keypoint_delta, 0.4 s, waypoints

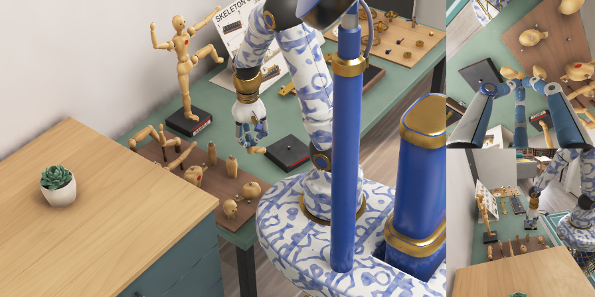R -20 1241 1452, -1 100 -1, -97 -1 26, 4, tips 0 -8 146, 10 5 146, -10 5 146. Base. Camera 2121, -5 65 75, 100 8 0

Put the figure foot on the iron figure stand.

R588506563491499493510500509t500507496i487494493m512494493 B500500500
